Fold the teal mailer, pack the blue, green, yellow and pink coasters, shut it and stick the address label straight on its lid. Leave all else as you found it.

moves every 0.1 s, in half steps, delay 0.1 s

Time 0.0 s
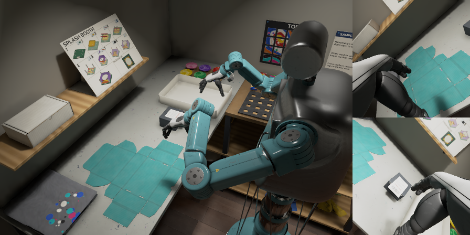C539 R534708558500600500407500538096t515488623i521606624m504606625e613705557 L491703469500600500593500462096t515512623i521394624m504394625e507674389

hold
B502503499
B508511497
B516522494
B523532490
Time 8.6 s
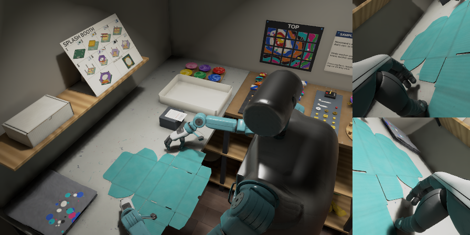C539 R481772520477597497404476486041t517516625i521572625m504573625e583729509 L432772423489597522546524415041t517483625i521428625m504428625e488719335

Rt497503499
Rt497504499 Lt497497500
Rt497504499 Lt497497500
R498502500500500500500t497504500 L498502500500500500500t497497500
R495492503 L495490503t497497500
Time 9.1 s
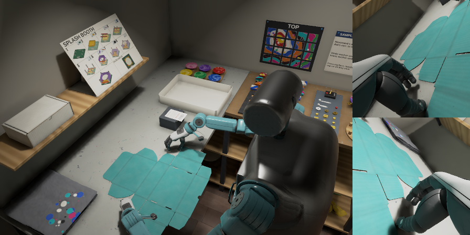C539 R481773520477597497404477486038t515520624i521572625m504573625e583729509 L432773423489597521546524415038t515481625i521428625m504428625e489719335

R491484506 L493476507
R490484500500494502500t501500500 L515474522496504499500t501499500
R489490494500488500500 L545482540489510494500t502500500
R484496489500484500500 L567490560484516491500
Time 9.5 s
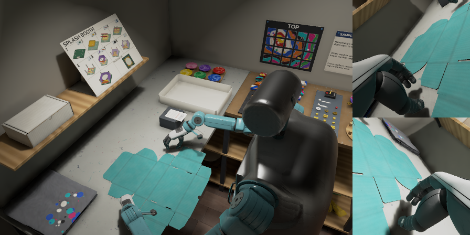C539 R479770520477597496404477483036t514522625i521572625m504573625e582728510 L434769426490598519544522413036t514478625i521428625m504428625e488718335

R481496487500482500500 L578492574482520491500
R479496486500480500500 L584496581482522493500
R478496484498478500500 L582500584483520495500
R480498484498480500500 L574508583485518495500
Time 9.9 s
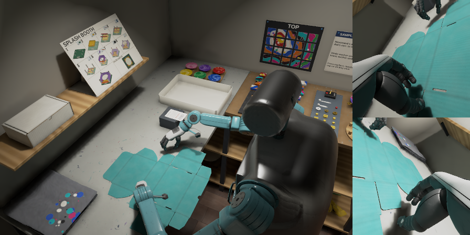C539 R475769517478597492408477469036t515522625i521572625m504573625e574725510 L453768443498600506531506405036t515478625i521428625m504428625e486721350

R485502487500484500500 L566514576487516495500
R490508490500490500500 L553520563493510497500
R495514493 L538526549498504498500
R496518493 L522528528
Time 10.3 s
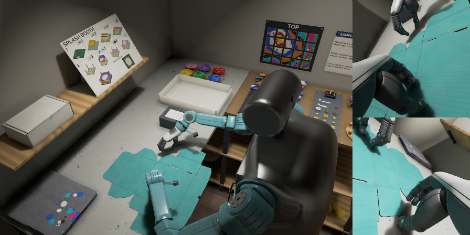C539 R472770515479597490411476461036t515522625i521572625m504573625e571724510 L463771455500600500524500403036t515478625i521428625m504428625e486722361

R497518495 L508528511
R496512491 L502524500500500500500
R493506483 L499526496
R488504480 L499528496
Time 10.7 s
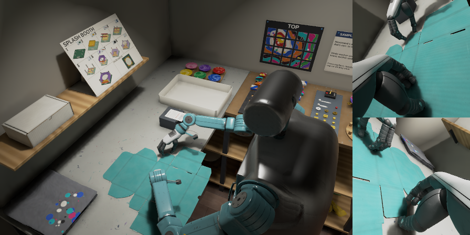C539 R472773513478597490411476461036t515522625i521572625m504573625e569724508 L465774458500600500523500403037t515480624i521428625m504428625e488723366

R488502480t501499500 Li500499500
R489498486
R492492491 Li500498501
R495482493t505504499 L501528494500500500500t500497500m500499501
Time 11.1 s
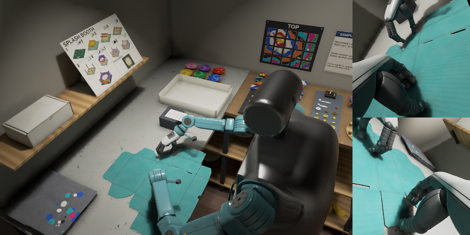C539 R470772510479597491411477461040t512517625i521572625m504573625e568725507 L465774459500600499523499403037t515481624i521429625m504428625e488723366

R495474493 Lm500498501
R494468489t507507499 Lt501496500i500497501
R491464484 Lt501495500i500496501
R487462476t508508499
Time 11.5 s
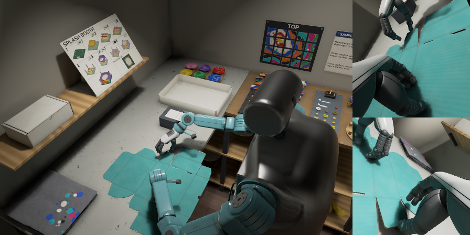C539 R470766509478597491411477461041t511517624i521572625m504573625e569724508 L465774459500600500523500403037t515481625i521429625m504428625e488723366

R484464473t509509499 Li501496501
R491478487t509510499 Lt501494499i501495500m499498500
R504498511t510510499
R515520532t508509500 Lm499498500
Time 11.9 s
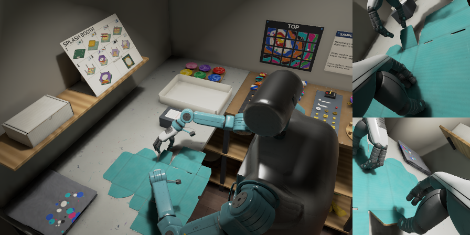C539 R468760507479597491411477461037t515521624i521572625m504573625e568723509 L465774458500600500523500403038t515480624i521428625m504427625e488723366

R518534541 Li500496501
R512542530 Lt500496500i500498501m500499501
R502542512t496496501 Lt500493499i500502500m501501500
R489520484t494494501 Lt501490499i500505500m501503500
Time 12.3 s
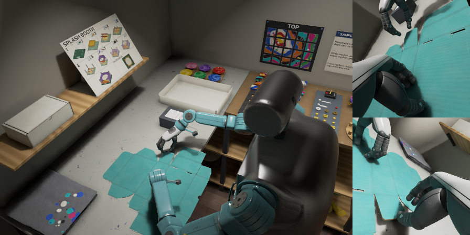C539 R472767513478597490411476461030t521528624i521572625m504573625e570723510 L465774458500600500523500403038t515480624i521428625m504427625e488723366

R476490462
R473472456t497497500
R478468460 Lt500492499
R478470464 Lt500495500i500502500
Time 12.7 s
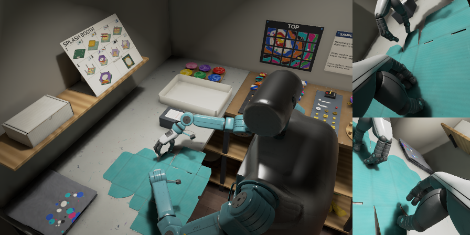C539 R467764504478597490411476462036t515522625i521572625m504572625e568724507 L465774459500600500523500403032t516477624i521430625m505430625e488723366

R478476462 Lt500498500i500501500m500499500
R477484456 Lt500499500i500499500
R474490452 Lt499500500
R474502452 Lt500501500m500499500
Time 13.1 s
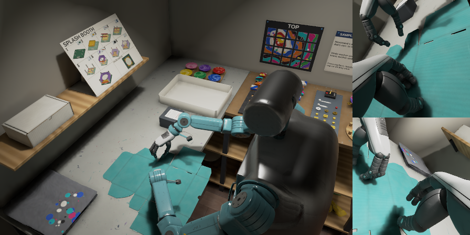C539 R463760496478597490411476462036t515521625i521572625m504572625e565724505 L465774459500600500523500403032t515476624i521430625m504429625e488723366

R475516454
R478528460
R481536467 Lt500501501i500498501
R487540476
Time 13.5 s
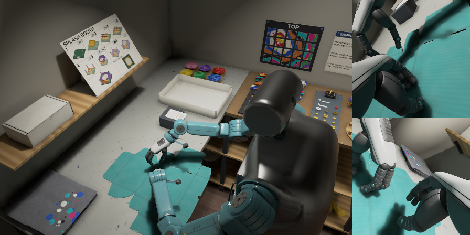C539 R459763487479597490411476462036t515521625i521572625m504572625e561725500 L465774459500600500523500403032t515476623i521430625m504429625e488723366

R491538484
R494526491
hold
hold
